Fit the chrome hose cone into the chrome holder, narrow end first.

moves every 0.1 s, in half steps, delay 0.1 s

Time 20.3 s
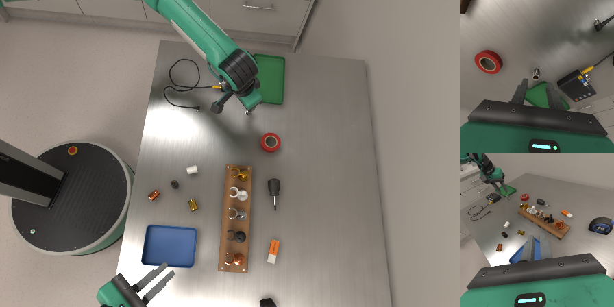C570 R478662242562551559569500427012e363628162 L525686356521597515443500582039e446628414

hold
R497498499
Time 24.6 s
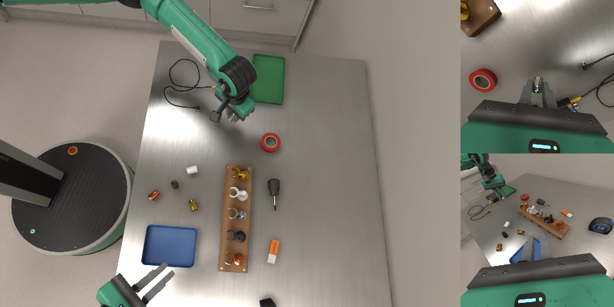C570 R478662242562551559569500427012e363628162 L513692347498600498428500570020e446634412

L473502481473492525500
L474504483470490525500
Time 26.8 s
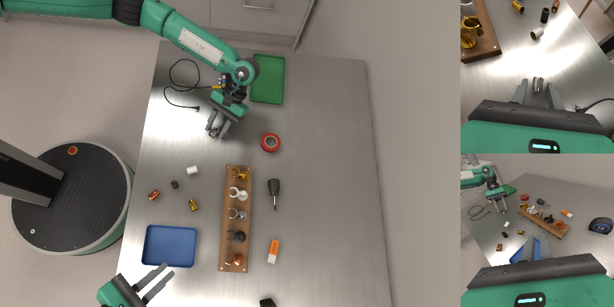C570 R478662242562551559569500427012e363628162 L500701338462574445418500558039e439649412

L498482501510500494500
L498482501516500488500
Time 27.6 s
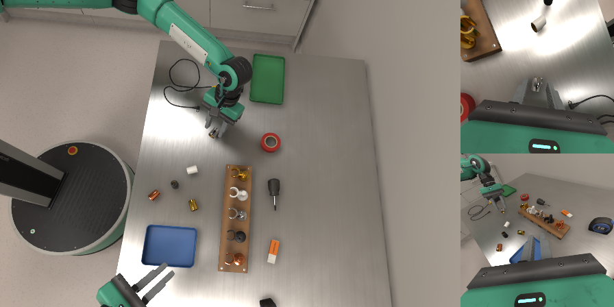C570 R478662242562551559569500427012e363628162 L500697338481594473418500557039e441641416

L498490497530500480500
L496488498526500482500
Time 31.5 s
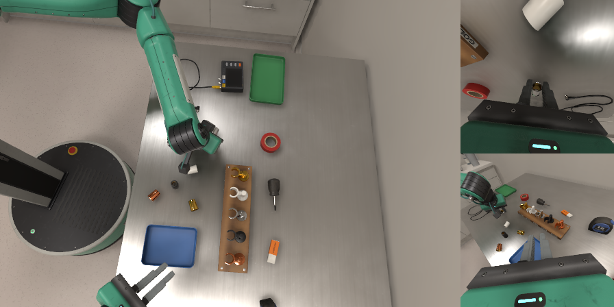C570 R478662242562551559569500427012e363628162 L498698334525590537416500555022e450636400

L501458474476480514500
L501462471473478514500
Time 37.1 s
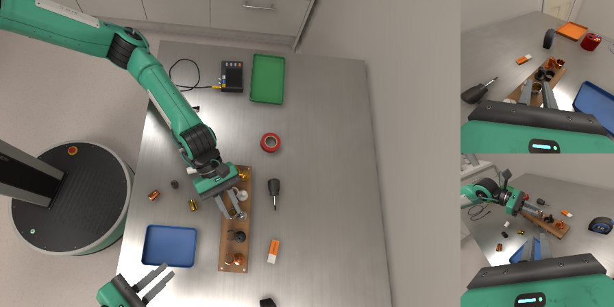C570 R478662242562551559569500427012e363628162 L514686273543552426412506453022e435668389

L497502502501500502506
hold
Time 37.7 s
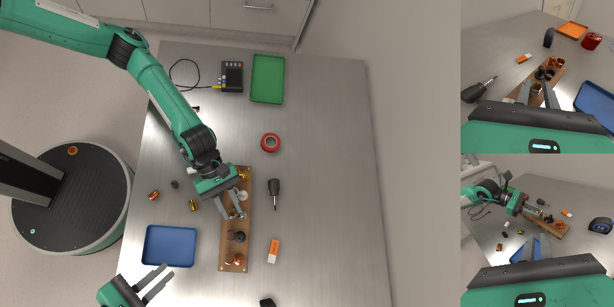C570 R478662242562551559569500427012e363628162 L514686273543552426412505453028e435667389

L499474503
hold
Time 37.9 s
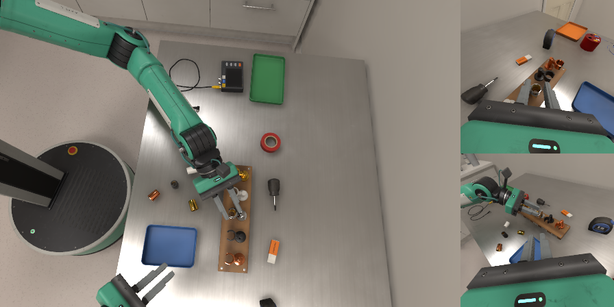C570 R478662242562551559569500427012e363628162 L514683273543552426412506453028e436667389

L498496501
L498498501500500500484
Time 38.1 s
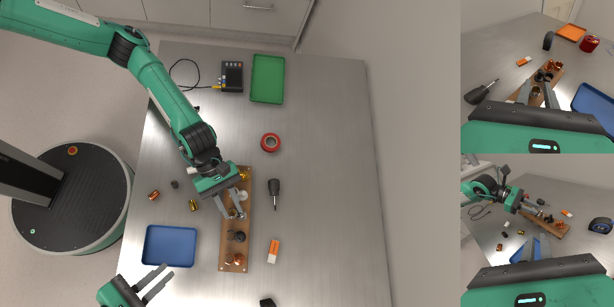C570 R478662242562551559569500427012e363628162 L514683273543552426412505453028e436666389

hold
hold
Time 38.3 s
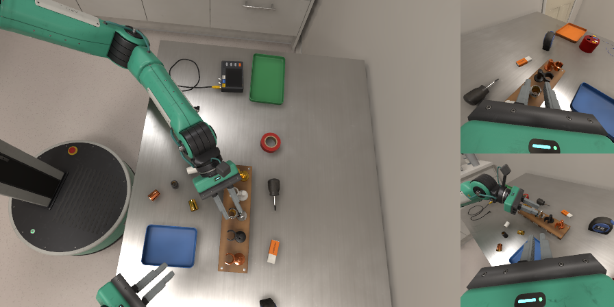C570 R478662242562551559569500427012e363628162 L514683273543552426412505453012e436666389

hold
hold
L498502501
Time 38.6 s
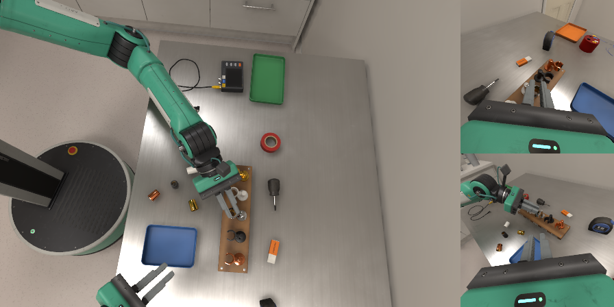C570 R478662242562551559569500427012e363628162 L514683273543552426412505453012e436666389

L498508501
L497512502
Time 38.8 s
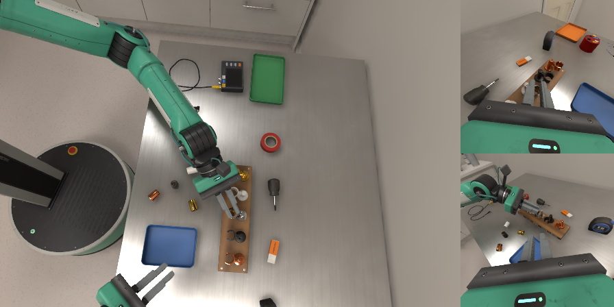C570 R478662242562551559569500427012e363628162 L514684273543552426412505453011e436667389

L497514502
L497520502
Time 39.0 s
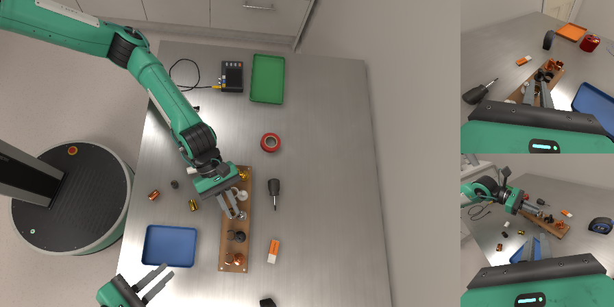C570 R478662242562551559569499427012e363628162 L514684273543551426412506453011e436667389

L499526503
L499526503
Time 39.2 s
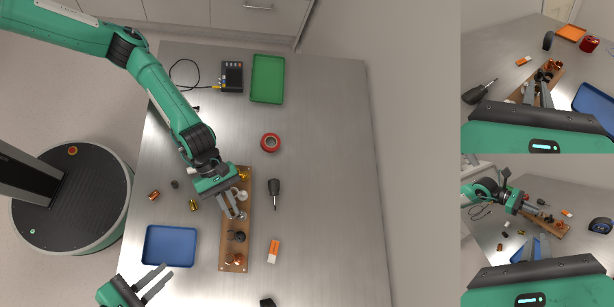C570 R477662242562551559569499427012e363628162 L514684273543550425412506453011e435667389

hold
hold
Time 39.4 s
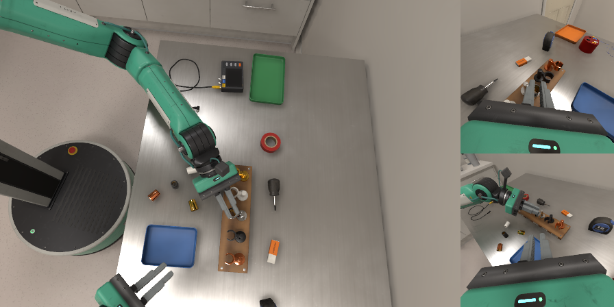C570 R478662242562551559569500427012e363628162 L514684272543550425412505453011e435668389

hold
L498510504
L498494504
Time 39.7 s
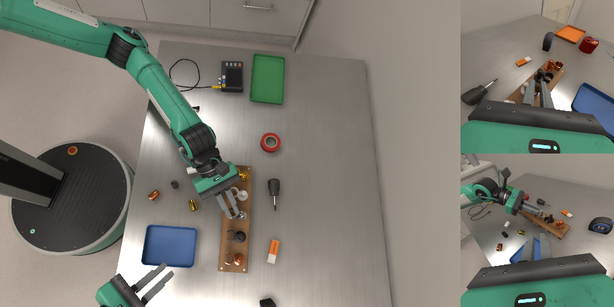C570 R478662242562551559569500427012e363629162 L514684273543550425412505453011e435667389

L499476505
L494456510502500499540
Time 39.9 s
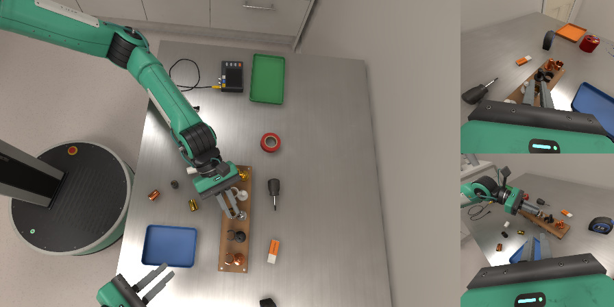C570 R478662241562552559569500427012e363629162 L514681273543552426412505453013e436667389

R495494503500500500500 L484444524500500500540
L478444537500500500540
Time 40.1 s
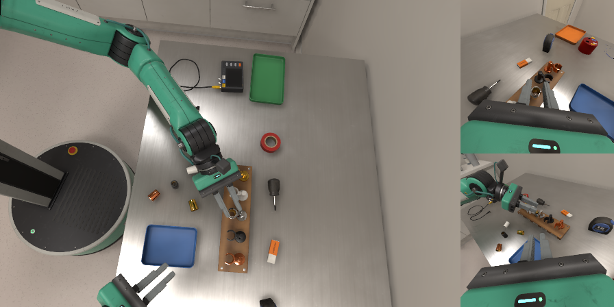C570 R478662242562551559569500427012e363628162 L512675276543552426412505453056e437665392

L472450551500500500521
L469456561
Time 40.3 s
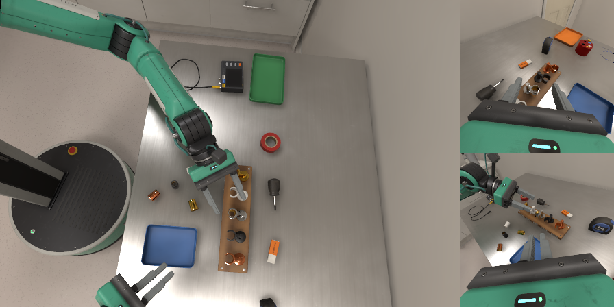C570 R478662242562551559569500427012e363628162 L510672280543552426412506452066e436664397

L470464555
L474474546
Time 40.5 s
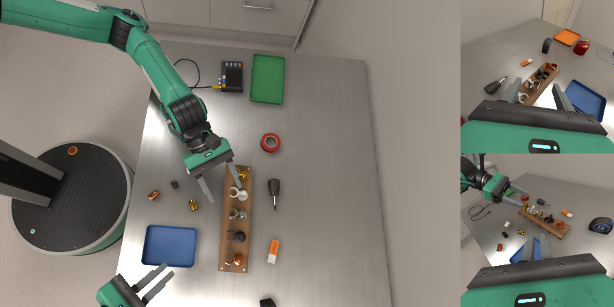C570 R478662242562552559569500427012e363628162 L507667286543552426412506452066e435663403

L480484533
L487488524
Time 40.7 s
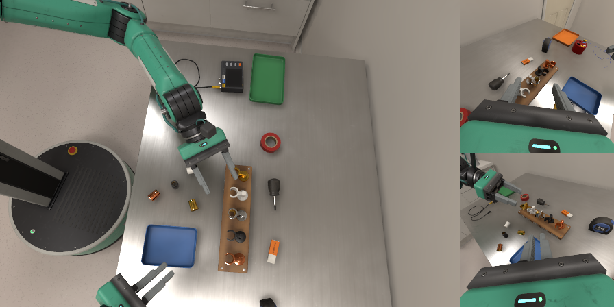C570 R478662242562552559569500427012e363628162 L505666290543552426412505452066e433662407

hold
L496496505
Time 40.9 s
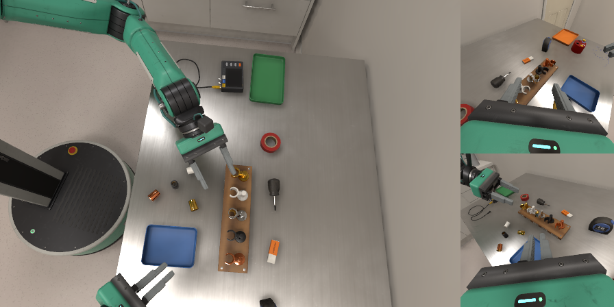C570 R478662242562552559569500427012e363628162 L504665291543552426412505453066e433662409

hold
hold
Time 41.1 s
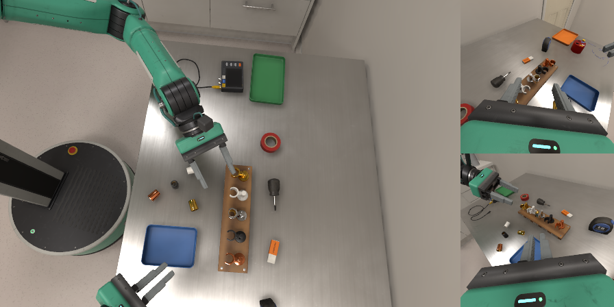C570 R478662242562552559569500427012e363628162 L504665292543552426412505453066e433662409

R498498501
hold
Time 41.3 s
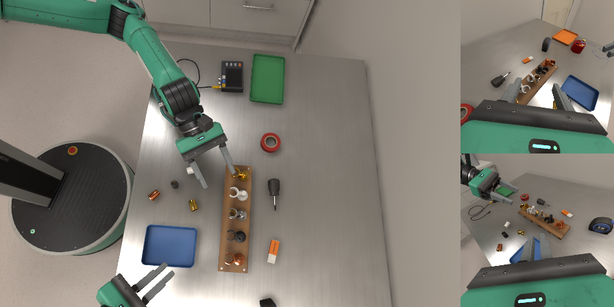C570 R478662242562552559569500427012e363628162 L504665292543552426412505453066e433662409

hold
hold
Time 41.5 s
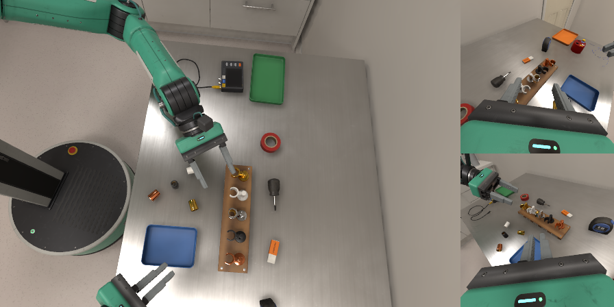C570 R478662242562552559569500427012e363628162 L504665292543552426412505453066e433662409

hold
hold
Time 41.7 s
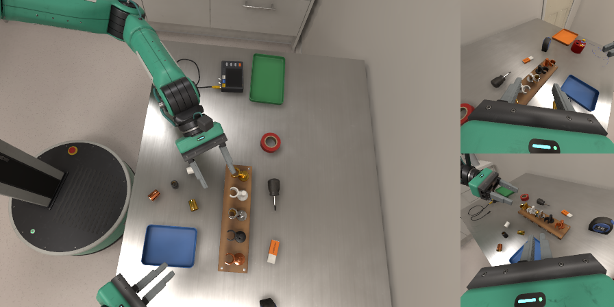C570 R478662242562552559569500427012e363628162 L504665292543552426412505453066e433662409

done
